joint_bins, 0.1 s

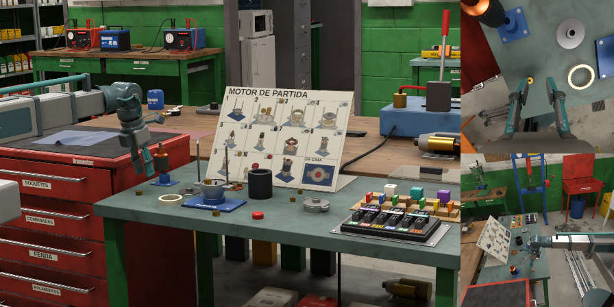R joints -79 91 93 80 -1 -78 4, 178 673 956, 5 23 -97, 97 -26 -1, 34. Torso joints 676. Base. Camera 1421 -1046 1480, -48 85 -22, 88 48 -3

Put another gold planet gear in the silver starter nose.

127 126 128 128 128 131 127 90 128 128 128 128
